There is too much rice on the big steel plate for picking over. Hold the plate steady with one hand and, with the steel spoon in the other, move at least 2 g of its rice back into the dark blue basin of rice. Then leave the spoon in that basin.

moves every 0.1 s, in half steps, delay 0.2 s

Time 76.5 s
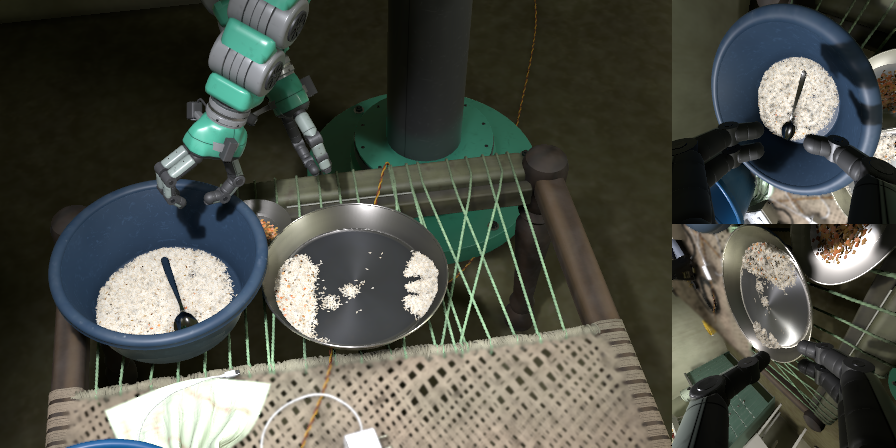C548 R487785537542572445480567572029t500476645i512522647m488522646e430679588 L440773505459587472576549542038t500528630i512473631m488473631e498664552

hold
hold
hold
hold
hold
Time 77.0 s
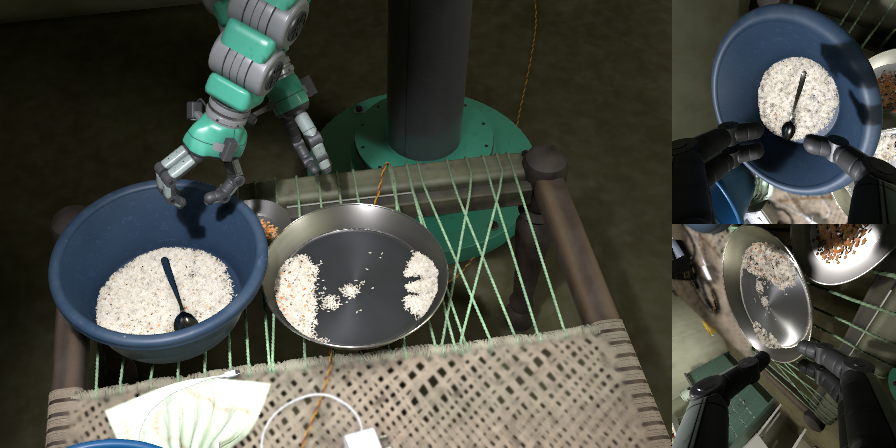C548 R487785537542572445480567572029t500476645i512522647m488522646e430679588 L440773505459587472576549542038t500528630i512473631m488473631e498664552

done
